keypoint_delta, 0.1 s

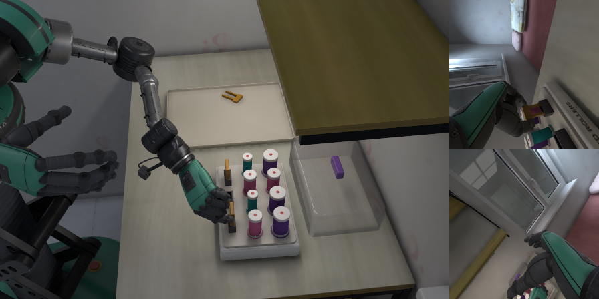R -207 440 465, 72 16 67, 67 10 -74, 96, tips 15 -12 123, 21 106 124, 4 106 125, -13 107 122, -28 104 102. L -16 826 624, 76 65 4, -6 0 100, 21, tips 17 -20 125, 15 -69 126, 7 -44 68, -10 -41 60, -21 -40 54. Base. Camera 946, -2 71 70, 100 3 0

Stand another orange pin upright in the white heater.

R500500500 L500505499501501486499501516t501492499i501507499m500500500r500500500l500501501 B500500500
